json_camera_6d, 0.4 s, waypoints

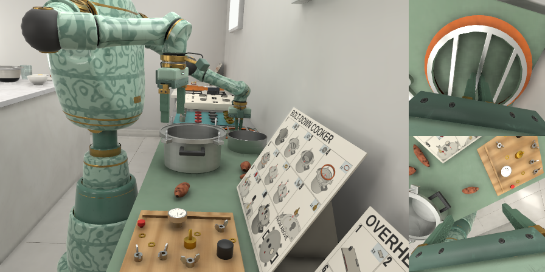R -83 -61 852, -4 96 27, -25 25 -93, 110. L 173 -27 1630, -4 96 27, 100 4 3, 7. Base. Camera 422, 4 -96 -27
{"right": {"position": [-0.083, -0.061, 0.852], "rotation": [0.967, 0.104, -0.232, -0.252, 0.254, -0.934], "gripper": 0.110}, "left": {"position": [0.173, -0.027, 1.630], "rotation": [-0.016, -0.275, 0.961, 0.999, 0.037, 0.027], "gripper": 0.007}, "base": [0.000, 0.000, 0.000]}

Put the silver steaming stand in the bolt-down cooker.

{"right": {"position": [-0.083, -0.061, 0.852], "rotation": [0.967, 0.104, -0.232, -0.252, 0.254, -0.934], "gripper": 0.110}, "left": {"position": [0.159, -0.079, 1.578], "rotation": [-0.016, -0.275, 0.961, 0.999, 0.036, 0.027], "gripper": 0.000}, "base": [0.000, 0.000, 0.000]}
